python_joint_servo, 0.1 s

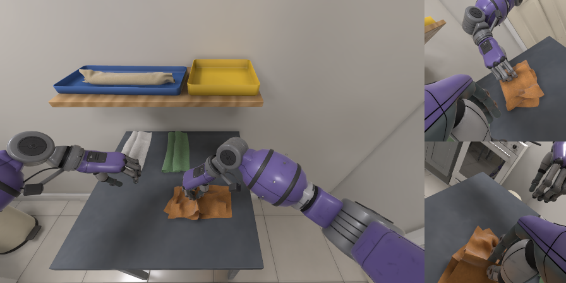R joints 65 21 -58 95 66 -70 -38, 426 50 50, 0 0 -100, -3 100 0, 0, tips 16 44 122, 22 58 125, 4 56 125, -12 52 122. L joints 41 65 -22 103 103 -63 -65, 438 262 122, 10 -13 -99, -25 96 -15, 34, tips 15 -22 124, 21 -71 126, 4 -71 125, -13 -72 121. Torso joints 435. Base. Head 0 45. Camera 166 0 561, 71 0 -70, 0 -100 0
right.servo_j([1.142, 0.366, -1.015, 1.653, 1.159, -1.214, -0.660])
right.gripper.move(0.000)
right.move_thumb(0.016, 0.044, 0.122)
right.move_index(0.022, 0.058, 0.125)
right.move_middle(0.004, 0.056, 0.125)
right.move_ring(-0.012, 0.052, 0.122)
left.servo_j([0.720, 1.129, -0.392, 1.794, 1.804, -1.104, -1.128])
left.gripper.move(0.034)
left.move_thumb(0.015, -0.022, 0.124)
left.move_index(0.021, -0.071, 0.126)
left.move_middle(0.004, -0.071, 0.125)
left.move_ring(-0.013, -0.072, 0.121)
torso.move(0.435)
base.move(0.000, 0.000, 0.000)
head.move(-0.001, 0.780)

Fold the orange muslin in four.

right.servo_j([1.165, 0.380, -1.001, 1.716, 1.170, -1.257, -0.607])
right.move_thumb(0.017, 0.059, 0.116)
right.move_index(0.020, 0.045, 0.120)
right.move_middle(0.004, 0.050, 0.123)
left.gripper.move(0.033)
left.move_thumb(0.015, -0.023, 0.124)
